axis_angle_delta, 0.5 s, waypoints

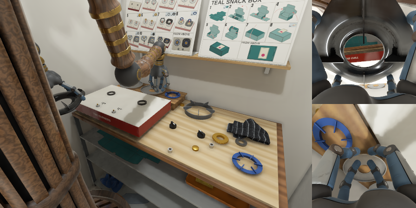R 664 -362 933, 9 2 -100, 27 96 4, 35, tips 0 -28 179, 27 0 178, 0 27 179, -27 0 178. L 297 126 982, 14 -10 -98, -17 98 -12, 195, tips 0 126 167, 127 0 167, 0 -127 167, -127 0 168. Base. Camera -374 -473 1362, 88 11 -47, 12 -99 -1

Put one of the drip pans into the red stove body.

right position: 1.6 0.5 -1.5; rotation: -0.52 0.02 0.86 1.9; gripper: 3.5; index: 0.0 0.0 0.0; middle: 0.0 0.0 0.0; ring: 0.0 0.0 0.0
left position: -0.1 0.0 0.1; thumb: 0.0 -4.1 1.1; index: -6.8 0.0 1.3; middle: 0.0 6.8 1.3; ring: 6.0 -0.1 1.3
base: 0.0 0.0 0.0
